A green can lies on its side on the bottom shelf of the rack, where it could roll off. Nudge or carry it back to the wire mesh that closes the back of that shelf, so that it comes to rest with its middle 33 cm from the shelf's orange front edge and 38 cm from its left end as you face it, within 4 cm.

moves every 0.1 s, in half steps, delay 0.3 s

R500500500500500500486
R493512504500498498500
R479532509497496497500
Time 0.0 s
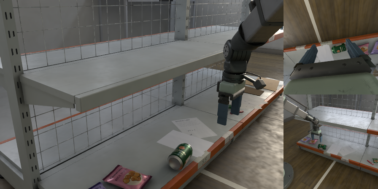C520 R573594451500600500435500424094e575521432

R468554513495492495500
R461570517494490491500
R453578520494490491500
R453582520494490491500
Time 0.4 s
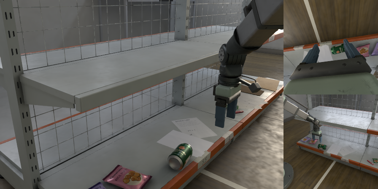C520 R570599452502600499436500423080e573524433

R457578518494488491500
R457578518492488492500
R460570515492490492500
R466556514494494493500
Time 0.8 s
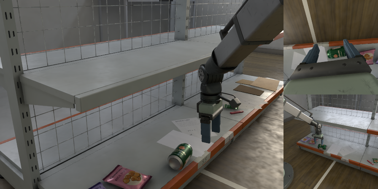C520 R560616457509599495443501418080e561540441

R477536509497496497500
R493516504
hold
hold
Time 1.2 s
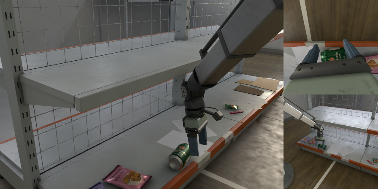C520 R552630460516598490448500414080e550555447

R498510500497500497481
R497524503496500491500
R495534503493500487500
R495536503493500487500
R491528506
